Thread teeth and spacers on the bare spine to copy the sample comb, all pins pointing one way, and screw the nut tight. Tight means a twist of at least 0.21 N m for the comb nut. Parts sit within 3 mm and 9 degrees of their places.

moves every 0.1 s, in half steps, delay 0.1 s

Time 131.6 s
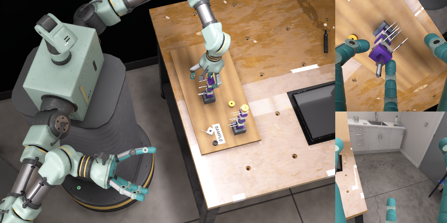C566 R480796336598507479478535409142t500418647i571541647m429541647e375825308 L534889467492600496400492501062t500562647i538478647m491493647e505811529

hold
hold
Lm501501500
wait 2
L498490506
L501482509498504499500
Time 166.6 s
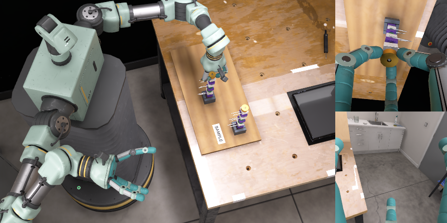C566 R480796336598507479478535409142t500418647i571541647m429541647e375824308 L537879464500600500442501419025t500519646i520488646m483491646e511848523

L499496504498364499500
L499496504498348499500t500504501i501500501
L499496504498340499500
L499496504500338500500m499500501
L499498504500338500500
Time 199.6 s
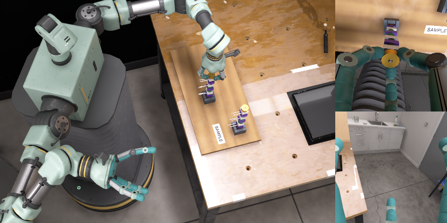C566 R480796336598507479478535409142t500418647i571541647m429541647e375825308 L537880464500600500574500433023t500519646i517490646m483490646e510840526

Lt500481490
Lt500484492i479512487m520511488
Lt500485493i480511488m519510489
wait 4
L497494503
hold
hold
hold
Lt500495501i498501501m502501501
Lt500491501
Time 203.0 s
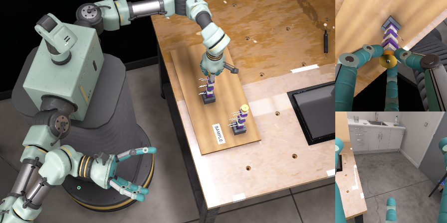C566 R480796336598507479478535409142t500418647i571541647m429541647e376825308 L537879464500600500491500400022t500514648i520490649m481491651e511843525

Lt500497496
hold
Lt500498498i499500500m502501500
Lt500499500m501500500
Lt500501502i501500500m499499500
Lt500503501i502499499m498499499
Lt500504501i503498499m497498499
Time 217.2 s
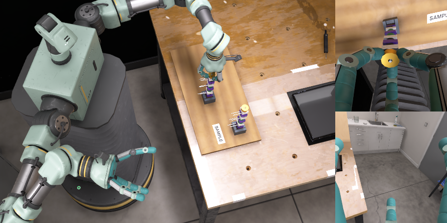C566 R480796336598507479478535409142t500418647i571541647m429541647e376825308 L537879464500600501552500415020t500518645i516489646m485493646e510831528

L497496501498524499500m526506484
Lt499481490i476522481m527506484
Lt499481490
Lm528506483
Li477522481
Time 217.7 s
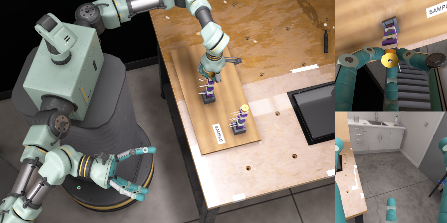C566 R480796336598507479478534409142t500418647i571541647m429541647e376825308 L537879464500600500541500409020t500518645i516490646m485493645e510833528

hold
L499496504500512500500
L499496504500526500500i476521482m527505484
L497496503500538500500
L497496503500542500500
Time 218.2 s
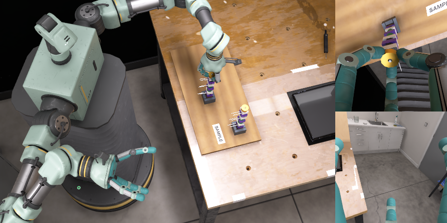C566 R480796336598507479478534409142t500418647i571541647m429541647e376825308 L537879464500600500534500406020t500517645i518491646m486492645e510833528

L497496503500532500500
L499496502500520500500
hold
hold
L497496503
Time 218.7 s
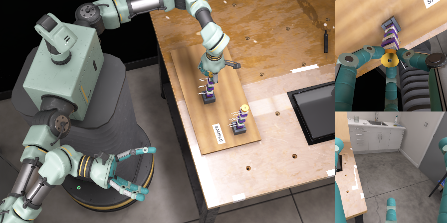C566 R480796336598507479478534409142t500418647i571541647m429541647e376825308 L537879464501600500518500402020t500517645i518491646m486492645e510835527

hold
L497496503499502502500
L499496504499516502500
L499496504500536500500
L499496502500552500500
L497496501498556499500
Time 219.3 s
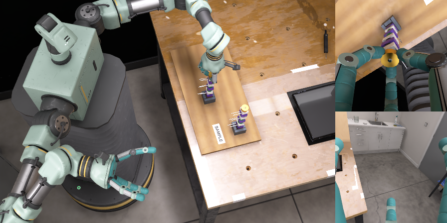C566 R480796336598507479478534409142t500418647i571541647m429541647e376825308 L537879464500600500508500400020t500517645i518491646m486492645e510836527

L499496502498544499500t500482491i475520481m527505485
L499496504500528500500
L499496504500514500500t500483491i477523481m528502485
hold
Lt500484492i478524482m528500486
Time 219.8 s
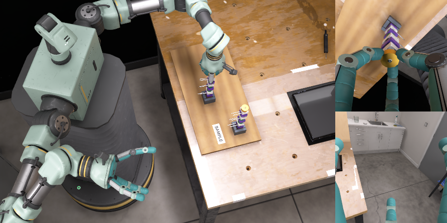C566 R480796336598507479478535409142t500418647i571541647m429541647e376825308 L537879464500600500485500401019t500517645i516489646m484494645e510838527

hold
Li479524482m527499486
L499496504500512500500
L499496504500524500500t500485492m527498487
L499496502500528500500
Li480525482m527497487
hold
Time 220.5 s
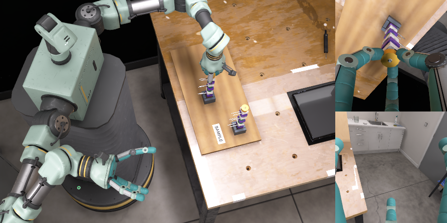C566 R480796336598507479478534409142t500418647i571541647m429541647e376825308 L537879464500600500477500403020t500517645i516488646m484494645e510839527

hold
Li480527481m527496487
hold
Lt500486494i479521484m523501489
Lt500494497i491509495m510499496
Lt500501500i501500500m500499500
Lt500502500i502500500m499498500
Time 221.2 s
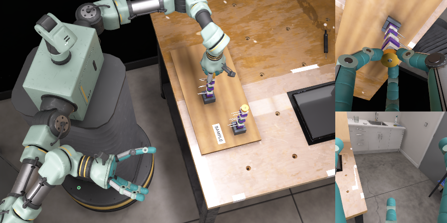C566 R480796336598507479478534409142t500418647i571541647m429541647e376825308 L537879464500600500473500404021t500517645i516487647m483495646e510839526

L497498503t500503500i503500500m498498500
Lt500504500i504499500m497497500
Lt500512500i510496499m490492500
Lt500512501i511496500m489491501
Lt500510501
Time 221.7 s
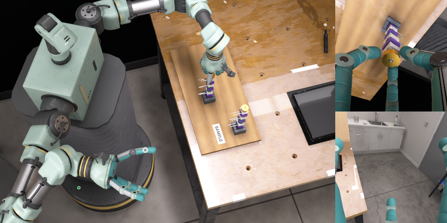C566 R480796336598507479478534409142t500418647i571541647m429541647e376825308 L537879464500600500472500404037t500526646i523484647m477490646e510839526

Li504499500m495495500
hold
Lt500501500m500499500
hold
L499494504
L499492504
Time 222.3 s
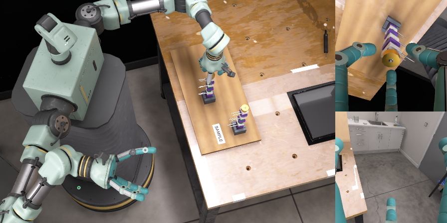C566 R480796336598507479478535409142t500418647i571541647m429541647e376825308 L537879464500600500472500404051t500534647i529482646m471483646e510839526

L499482504
L497470503
L494450504
L487430506
L473418509
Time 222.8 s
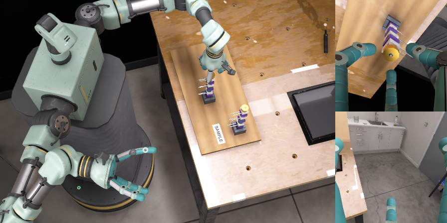C566 R480796336598507479478534409142t500418647i571541647m429541647e376825308 L537875464500600500472500404051t500534647i529482646m471484646e510836526

L458412516
L441418521
L431430525
L431448525
L440466522
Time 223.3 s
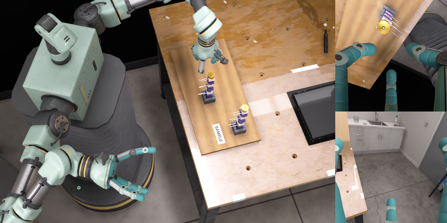C566 R480796336598507479478535409142t500418647i571541647m429541647e376825308 L528859467501600500472500404051t500534647i529482646m471484647e508823530

L459480517
hold
hold
hold
L497498503
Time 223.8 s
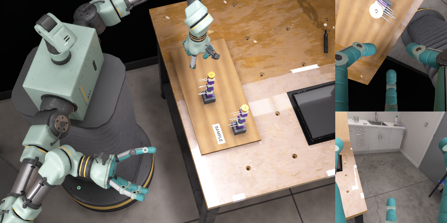C566 R480796336598507479478534409142t500418647i571541647m429541647e376825308 L521856469500600500472500404051t500534647i529482646m471484647e506818534

hold
hold
hold
hold
hold
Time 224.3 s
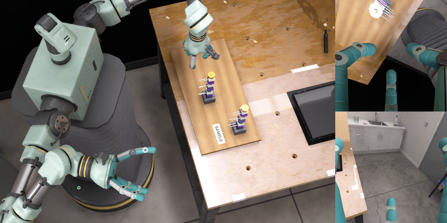C566 R480796336598507479478534409142t500418647i571541647m429541647e376825308 L521856469500600500472500404051t500534647i529482646m471484647e506818534

hold
hold
hold
hold
hold
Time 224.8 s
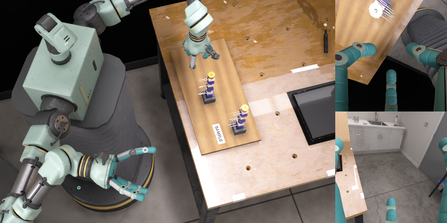C566 R480796336598507479478534409142t500418647i571541647m429541647e376825308 L521856469500600500472500404051t500534647i529482646m471484647e506818534

done
